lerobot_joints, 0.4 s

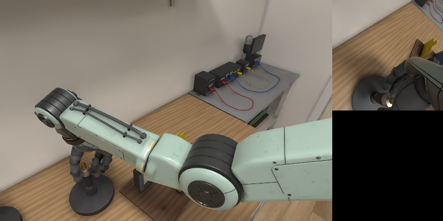R joints -11 46 54 -14 -104 102, 746 101 113, 2 39 -92, -7 -92 -39, 39, tips 19 26 148, 31 84 150, 7 83 149, -13 49 74. Torso joints 769. Base. Camera 336 297 641, 45 -67 -59, -82 -58 3
{"j1.pos": -10.9, "j2.pos": 46.2, "j3.pos": 53.8, "j4.pos": -13.8, "j5.pos": -103.7, "j6.pos": 102.1, "grip.pos": 33, "thumb_x.pos": 19.1, "thumb_y.pos": 25.9, "thumb_z.pos": 148.4, "index_x.pos": 30.6, "index_y.pos": 83.6, "index_z.pos": 149.5, "middle_x.pos": 7.3, "middle_y.pos": 83.5, "middle_z.pos": 149.2, "ring_x.pos": -13.5, "ring_y.pos": 49.5, "ring_z.pos": 74.2, "t1.pos": 769.2, "forward.pos": 0.0, "left.pos": 0.0, "turn_left.pos": 0.0}

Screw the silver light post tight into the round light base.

{"j1.pos": -9.9, "j2.pos": 43.7, "j3.pos": 58.7, "j4.pos": -13.1, "j5.pos": -96.9, "j6.pos": 65.8, "grip.pos": 31, "thumb_x.pos": 19.2, "thumb_y.pos": 28.3, "thumb_z.pos": 148.1, "index_x.pos": 30.5, "index_y.pos": 83.4, "index_z.pos": 149.5, "middle_x.pos": 8.3, "middle_y.pos": 83.6, "middle_z.pos": 150.2, "ring_x.pos": -13.5, "ring_y.pos": 48.5, "ring_z.pos": 78.4, "t1.pos": 769.3, "forward.pos": -0.1, "left.pos": 0.0, "turn_left.pos": 0.0}
